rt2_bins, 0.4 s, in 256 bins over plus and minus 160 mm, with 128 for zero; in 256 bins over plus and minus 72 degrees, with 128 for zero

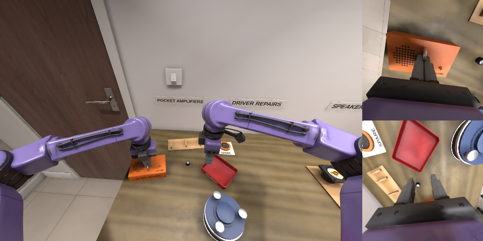R 444 -104 931, 0 0 -100, -99 11 0, 40. L 453 155 860, 0 0 -100, 16 -99 0, 6. Base. Camera 137 1 1346, 79 1 -61, 2 -100 0

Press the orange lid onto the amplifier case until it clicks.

0 128 128 128 128 128 128 145 128 128 122 128 128 128 254 128 128 128
